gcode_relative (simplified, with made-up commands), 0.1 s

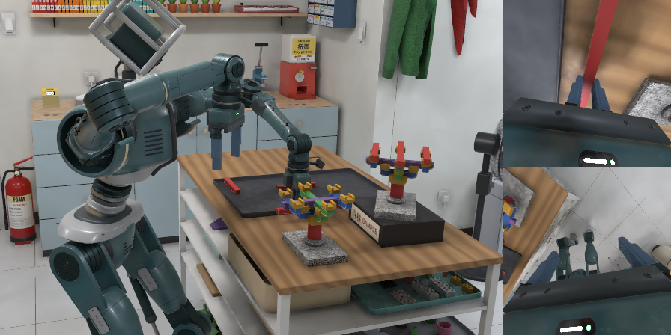R 378 -175 1143, 0 0 -100, 0 -100 0, 110. L 418 345 844, 1 -1 -100, 60 -80 1, 17. Base. Camera 885 -1493 1551, -31 91 -29, 95 33 2

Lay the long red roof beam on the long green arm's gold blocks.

T2 G91 G1 X-0.3 Y-1.4 Z21.6 A0.0 B0.0 C0.0 S14.0
